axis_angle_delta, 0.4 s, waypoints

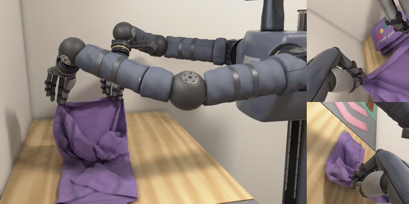R 549 -7 988, 20 1 -98, 11 99 3, 0, tips 16 38 125, 22 50 126, 5 48 126, -12 47 122, -28 49 109. L 717 3 988, 28 -23 -93, -12 95 -27, 0, tips 16 -41 125, 23 -51 126, 6 -48 126, -13 -47 122, -28 -49 109. Base. Camera 594 1082 1226, -14 -96 -23, -99 15 -2

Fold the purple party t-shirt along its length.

right position: 0.1 -2.0 -1.8; rotation: 0.15 0.99 0.00 0.5; thumb: 0.3 3.4 -1.7; index: -0.4 -2.0 -0.9; middle: 0.0 -1.0 -0.6; ring: 0.0 0.1 0.0; little: 0.0 0.0 0.0
left position: 0.2 -2.1 -1.8; rotation: -0.72 -0.64 0.26 1.8; thumb: 0.4 -3.6 -1.8; index: -0.4 2.0 -0.9; middle: -0.2 1.0 -0.6; ring: 0.0 0.0 0.0; little: 0.0 0.0 0.0
base: 0.0 0.0 0.0
